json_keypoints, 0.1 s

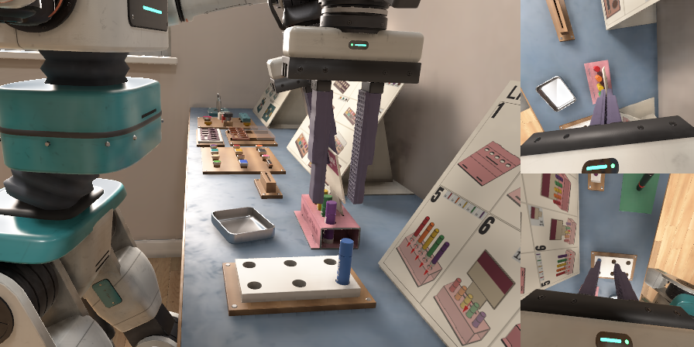R 417 -251 147, 0 0 -100, -99 -13 0, 32. L 435 -21 131, 26 4 -97, 96 14 26, 2. Base. Camera 347 -691 293, -3 96 -29, 100 4 4
{"right": {"points": [417.4, -251.1, 267.3, 442.9, -247.4, 147.3, 391.6, -254.4, 147.3]}, "left": {"points": [404.0, -25.0, 246.8, 445.2, -19.3, 133.7, 424.5, -22.3, 128.1]}, "base": [0.0, 0.0, 0.000]}

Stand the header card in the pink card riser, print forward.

{"right": {"points": [417.3, -251.1, 267.4, 442.8, -247.4, 147.4, 391.6, -254.4, 147.4]}, "left": {"points": [421.6, -22.9, 248.3, 451.5, -18.6, 131.7, 431.9, -21.3, 128.3]}}
